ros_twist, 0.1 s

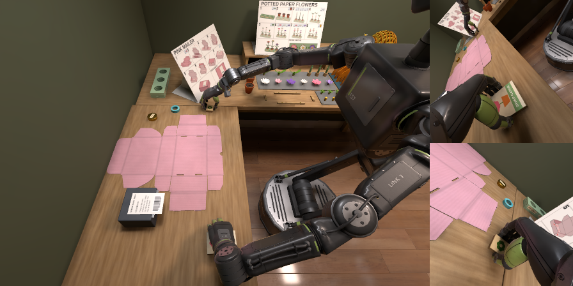R 628 -305 798, 3 -1 -100, 100 -9 3, 34, tips 15 21 124, 21 70 126, 4 70 125, -13 69 122, -28 67 110. L 576 375 797, 9 4 -99, -4 100 3, 66, tips 15 -6 125, 21 -87 125, 4 -87 125, -13 -87 122, -27 -83 109. Base. Camera 619 548 1533, -2 -63 -77, -100 0 2

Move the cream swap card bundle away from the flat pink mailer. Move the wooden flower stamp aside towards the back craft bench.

right_twist: {linear: {x: 0.000, y: 0.000, z: 0.000}, angular: {x: 0.00, y: 0.00, z: 0.00}}
right_gripper: {position: 0.036}
right_thumb: {thumb_x: -0.002, thumb_y: -0.040, thumb_z: 0.001}
right_index: {index_x: 0.000, index_y: 0.029, index_z: -0.001}
right_middle: {middle_x: 0.000, middle_y: 0.025, middle_z: 0.000}
right_ring: {ring_x: 0.002, ring_y: 0.022, ring_z: 0.001}
right_little: {little_x: -0.002, little_y: 0.023, little_z: 0.001}
left_twist: {linear: {x: 0.000, y: 0.000, z: 0.000}, angular: {x: 0.00, y: 0.00, z: 0.00}}
left_gripper: {position: 0.068}
left_thumb: {thumb_x: 0.000, thumb_y: 0.037, thumb_z: 0.000}
left_index: {index_x: -0.002, index_y: -0.027, index_z: 0.000}
left_middle: {middle_x: 0.000, middle_y: -0.021, middle_z: 0.001}
left_ring: {ring_x: 0.000, ring_y: -0.025, ring_z: 0.000}
left_little: {little_x: 0.000, little_y: -0.020, little_z: 0.000}
cmd_vel: {linear: {x: 0.000, y: 0.000}, angular: {z: 0.00}}
